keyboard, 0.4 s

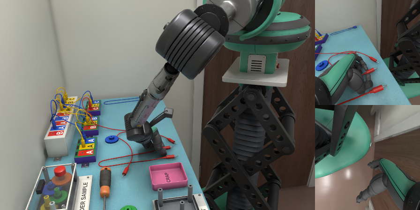R 457 869 1138, 64 73 -24, -63 68 37, 96, tips 15 -12 123, 21 106 124, 4 106 125, -13 107 122, -28 104 102. L 8 523 754, 44 89 8, 17 1 -99, 5, tips 18 -32 105, 18 -59 107, 6 -45 63, -10 -42 56, -22 -42 51. Base. Camera 1319, -1 42 91, 100 3 0

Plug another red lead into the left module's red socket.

L> x5 thumb -1 -4 1 index 0 4 0 middle 0 2 11 ring 1 1 10 little 1 3 8
